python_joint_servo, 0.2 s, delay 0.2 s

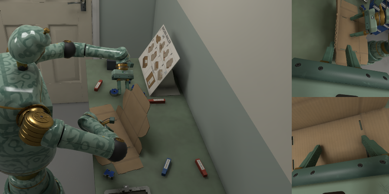R joints 72 19 -109 113 52 -106 142, 434 -43 18, 64 -1 -77, -1 -100 0, 107. L joints 77 35 -74 62 153 -96 -44, 549 146 149, -20 -74 -65, -98 11 18, 30. Torso joints 335. Base. Camera 4 -1158 1245, 36 70 -62, 91 -41 8
right.servo_j([1.259, 0.333, -1.894, 1.976, 0.908, -1.858, 2.476])
right.gripper.move(0.107)
left.servo_j([1.351, 0.609, -1.300, 1.082, 2.666, -1.669, -0.765])
left.gripper.move(0.030)
torso.move(0.335)
base.move(0.000, 0.000, 0.000)

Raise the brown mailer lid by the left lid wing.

right.servo_j([1.254, 0.329, -1.906, 1.945, 0.904, -1.810, 2.445])
left.servo_j([1.332, 0.637, -1.254, 1.052, 2.554, -1.637, -0.513])
left.gripper.move(0.020)
torso.move(0.333)
